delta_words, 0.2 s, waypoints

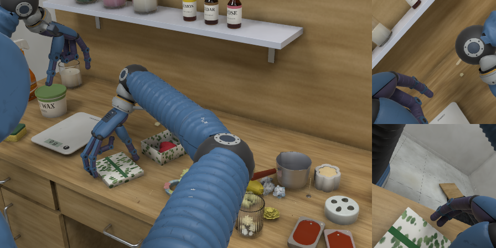R -214 716 1107, 5 99 -9, -83 -1 -56, 113, tips 15 -23 140, 24 105 143, 7 106 142, -9 31 70. L -323 478 1186, 0 100 0, -56 0 -83, 84, tips 15 27 139, 15 -111 142, 6 -34 81, -8 -31 71. Camera 743, -1 47 88, 100 3 0

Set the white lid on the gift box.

R left 1 down 10 near 1 open 1t500500500i500500500m500500500r500500500 L right 0 tipaway 0 open 1t500500500i500500500m500500500r500500501
